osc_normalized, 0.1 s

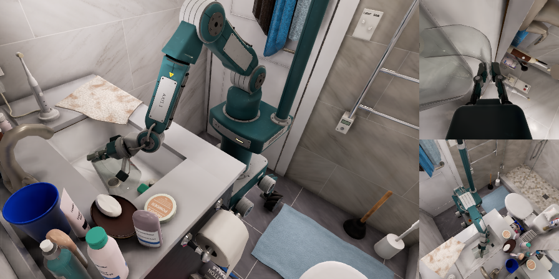R 632 -116 154, 71 -59 -39, 52 6 85, 9. Camera 766 471 710, -56 -49 -67, -69 72 6

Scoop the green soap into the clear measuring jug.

[0.003, 0.048, -0.003, 0.000, 0.000, 0.000, 1.00]
